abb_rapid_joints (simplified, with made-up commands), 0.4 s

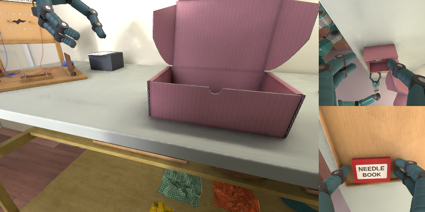R joints 86 98 -72 108 -85 73 -139, 459 -410 803, 0 0 -100, 99 -17 0, 86, tips 0 -52 145, 12 52 147, -12 51 146. L joints 66 91 -30 98 -50 79 14, 482 283 936, -1 -64 -77, 98 -14 10, 59, tips 0 39 146, 12 -38 147, -12 -38 147. Torso joints 380. Base. Head 17 25. Camera 183 27 936, 86 26 -43, 29 -96 0
T_ROB_R: MoveAbsJ [86.2,97.6,-71.5,107.7,-84.5,72.8,-138.5], v10, fine, tool0;
T_ROB_R: g_MoveTo 86.0;
T_ROB_R: Set_thumb [0.0,-51.7,145.5];
T_ROB_R: Set_index [11.5,51.6,146.5];
T_ROB_R: Set_middle [-11.5,51.2,146.5];
T_ROB_L: MoveAbsJ [65.6,91.2,-30.2,98.3,-50.4,78.6,14.1], v10, fine, tool0;
T_ROB_L: g_MoveTo 59.4;
T_ROB_L: Set_thumb [0.0,38.7,145.9];
T_ROB_L: Set_index [11.5,-37.5,146.5];
T_ROB_L: Set_middle [-11.5,-38.0,146.5];
Set_torso [380.5];
Set_base [0.0,0.0,0.0];
Set_head [16.9,25.5];

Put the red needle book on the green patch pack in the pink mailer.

T_ROB_R: MoveAbsJ [86.4,97.5,-71.5,107.5,-84.1,73.3,-138.8], v10, fine, tool0;
T_ROB_R: g_MoveTo 74.3;
T_ROB_R: Set_thumb [0.0,-46.4,145.5];
T_ROB_R: Set_index [11.5,43.6,146.5];
T_ROB_R: Set_middle [-11.5,43.1,146.4];
T_ROB_L: g_MoveTo 59.7;
T_ROB_L: Set_thumb [0.0,38.4,145.2];
T_ROB_L: Set_index [11.5,-37.9,146.5];
T_ROB_L: Set_middle [-11.5,-38.4,146.6];
Set_head [16.8,25.5];
